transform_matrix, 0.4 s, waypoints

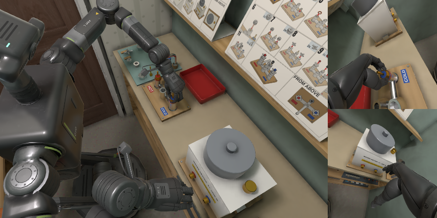R 362 -294 236, 0 0 -100, 100 0 0, 96, tips 15 -12 123, 21 106 124, 4 106 125, -13 107 122, -28 104 102. L 472 153 102, 0 0 -100, -55 84 0, 21, tips 15 -28 124, 24 -63 125, 5 -64 125, -10 -42 56, -22 -42 51. Base. Camera 347 -406 834, 8 56 -82, 99 -17 -2
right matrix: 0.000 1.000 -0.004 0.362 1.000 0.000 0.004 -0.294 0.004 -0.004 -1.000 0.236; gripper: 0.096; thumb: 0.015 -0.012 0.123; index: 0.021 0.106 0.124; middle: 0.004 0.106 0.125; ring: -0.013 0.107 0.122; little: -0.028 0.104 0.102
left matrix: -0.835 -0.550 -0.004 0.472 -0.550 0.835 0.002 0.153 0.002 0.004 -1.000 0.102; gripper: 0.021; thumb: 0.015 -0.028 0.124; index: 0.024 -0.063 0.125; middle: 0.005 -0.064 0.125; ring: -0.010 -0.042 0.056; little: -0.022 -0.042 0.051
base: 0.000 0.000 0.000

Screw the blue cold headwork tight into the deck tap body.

right matrix: 0.000 1.000 -0.005 0.362 1.000 0.000 0.004 -0.293 0.004 -0.005 -1.000 0.237
left matrix: -0.999 0.037 -0.004 0.472 0.037 0.999 0.003 0.153 0.004 0.002 -1.000 0.102; gripper: 0.006; thumb: 0.014 -0.047 0.118; index: 0.022 -0.054 0.122; middle: 0.005 -0.054 0.121; ring: -0.010 -0.043 0.056; little: -0.021 -0.042 0.051
